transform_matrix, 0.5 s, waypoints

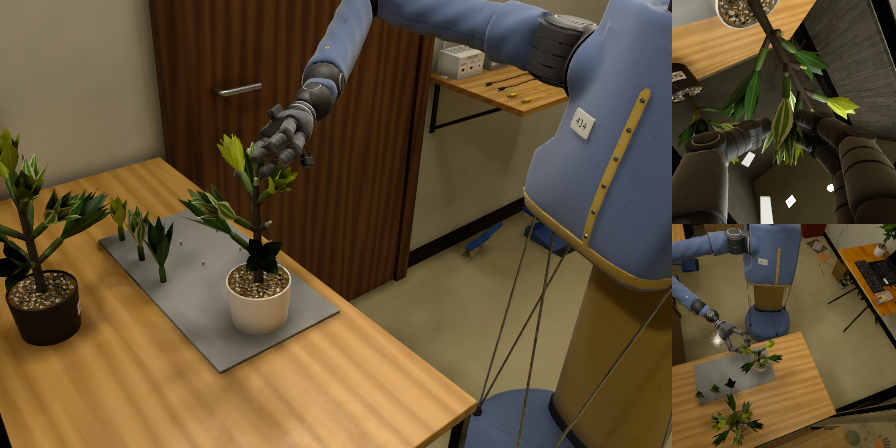R 777 -137 269, 68 73 -10, -57 60 55, 26, tips 0 -26 176, 15 22 178, -15 24 178. Base. Camera 1019 827 772, -33 -78 -53, -93 36 4
matrix: -0.463 -0.573 0.676 0.777 0.318 0.604 0.730 -0.137 -0.827 0.553 -0.098 0.269; gripper: 0.026; thumb: 0.000 -0.026 0.176; index: 0.015 0.022 0.178; middle: -0.015 0.024 0.178
base: 0.000 0.000 0.000

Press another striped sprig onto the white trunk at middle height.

matrix: -0.463 -0.573 0.676 0.777 0.318 0.604 0.731 -0.130 -0.827 0.553 -0.098 0.262; gripper: 0.011; thumb: 0.000 -0.010 0.171; index: 0.015 0.007 0.172; middle: -0.015 0.012 0.174
